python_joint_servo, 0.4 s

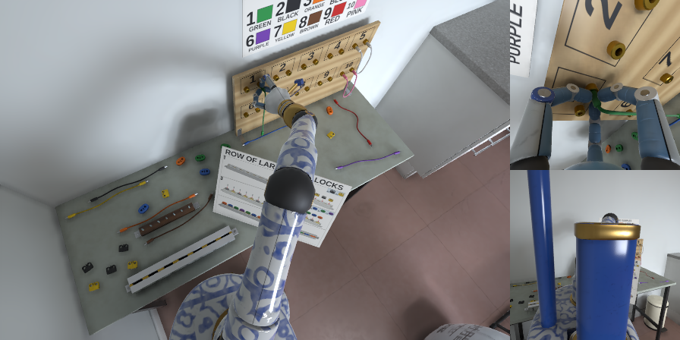R joints 34 55 -1 72 100 45 61, 768 -272 282, 92 21 -34, -34 -2 -94, 10, tips 0 -13 131, 12 6 132, -11 6 131. Torso joints 586. Base. Camera 169 -31 1016, 38 -16 -91, -30 -95 4
arm.servo_j([0.585, 0.956, -0.022, 1.251, 1.738, 0.788, 1.069])
arm.gripper.move(0.010)
arm.move_thumb(0.000, -0.013, 0.131)
arm.move_index(0.012, 0.006, 0.132)
arm.move_middle(-0.011, 0.006, 0.131)
torso.move(0.586)
base.move(0.000, 0.000, 0.000)

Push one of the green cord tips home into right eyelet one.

arm.servo_j([0.613, 0.922, -0.018, 1.325, 1.753, 0.813, 1.021])
arm.gripper.move(0.025)
arm.move_thumb(0.000, -0.020, 0.132)
arm.move_index(0.019, 0.011, 0.132)
arm.move_middle(-0.017, 0.010, 0.131)
